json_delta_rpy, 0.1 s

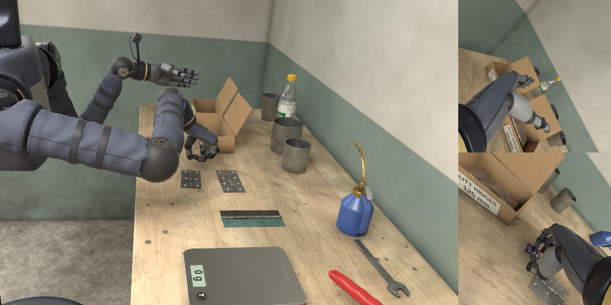R 537 86 16, 0 0 -100, 99 14 0, 7, tips 18 31 107, 18 61 108, 6 44 69, -10 40 61, -21 39 55. L 514 353 206, 90 -43 -5, -42 -89 18, 96, tips 15 12 123, 21 -106 124, 4 -106 125, -13 -107 122, -28 -104 102. Camera 364 -1060 572, 20 89 -41, 98 -17 10

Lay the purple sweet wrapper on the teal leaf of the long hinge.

{"right": {"position": {"x": 0.6, "y": -3.9, "z": 14.7}, "grip": 0.00}}
